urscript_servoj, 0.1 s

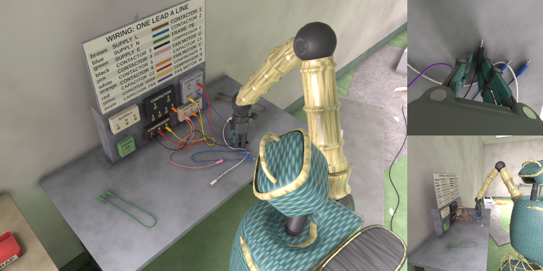R joints 154 9 -6 125 -14 -30 120, 589 -313 20, -2 -2 -100, -89 45 0, 24. Torso joints 458. Base. Camera -189 483 1193, 55 -42 -72, -61 -79 0
servoj([2.6924, 0.1566, -0.0961, 2.1735, -0.2455, -0.5291, 2.1022])
rq_move(201)
set_torso([0.458])
set_base([0.000, 0.000, 0.0000])

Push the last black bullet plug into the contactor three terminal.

servoj([2.6916, 0.1550, -0.0962, 2.1739, -0.2456, -0.5272, 2.1034])
set_base([0.000, 0.000, -0.0001])
